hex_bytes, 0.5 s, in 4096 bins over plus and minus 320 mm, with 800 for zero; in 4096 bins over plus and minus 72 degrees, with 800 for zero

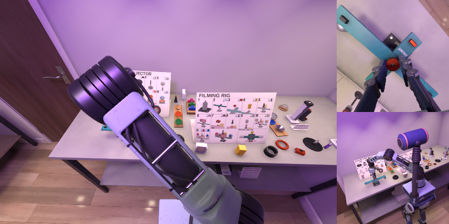R -236 588 469, 0 100 0, -54 0 -84, 28. Base. Head 0 46. Camera 695, 0 72 70, 100 0 0

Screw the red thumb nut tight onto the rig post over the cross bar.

8088037FD7F68032A7B7C800800800800800
